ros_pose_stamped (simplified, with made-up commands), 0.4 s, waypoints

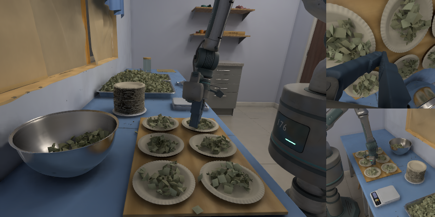R 457 -101 57, 16 26 -95, 49 82 30, 0. Base. Camera 617 531 342, -6 -94 -33, -100 5 3
pose: {position: {x: 0.4573, y: -0.1011, z: 0.0571}, orientation: {x: 0.264, y: 0.952, z: 0.148, w: 0.042}}
gripper: {position: 0.0000}
base: {forward: 0.0000, left: 0.0000, turn_left: 0.000}

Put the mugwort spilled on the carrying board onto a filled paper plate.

pose: {position: {x: 0.4601, y: -0.0964, z: 0.0935}, orientation: {x: 0.264, y: 0.952, z: 0.149, w: 0.041}}
